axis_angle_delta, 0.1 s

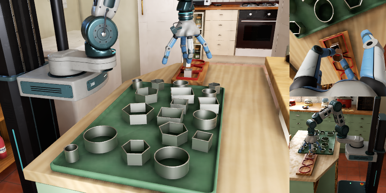R 508 210 102, 6 2 -100, -42 91 -1, 28, tips 0 -24 157, 97 0 155, 0 23 157, -97 0 156. Base. Camera 673 -891 383, -29 88 -38, 95 30 -3

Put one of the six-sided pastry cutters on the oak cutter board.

position: 0.6 5.7 -0.1; rotation: 0.08 -0.14 0.99 3.1; gripper: 1.3; thumb: 0.0 0.7 -0.3; index: 0.0 0.0 0.0; middle: 0.0 -1.2 -0.5; ring: 0.0 0.0 0.0
base: 0.0 0.0 0.0
